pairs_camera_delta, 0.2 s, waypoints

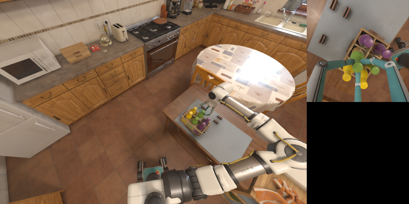R 421 87 862, -2 56 83, -75 54 -38, 18, tips 0 -15 198, 12 7 198, -15 9 199. Base. Camera 981, -1 -54 -84

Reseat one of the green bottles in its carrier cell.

position x=+1 y=+5 z=+6 rotation rx=+0.4 ry=+0.4 rz=-0.2 grip=+6 thumb thumb_x=+0 thumb_y=+26 thumb_z=-10 index index_x=-32 index_y=-18 index_z=-16 middle middle_x=+33 middle_y=-22 middle_z=-17 | base forward=+0 left=+0 turn_left=+0.0
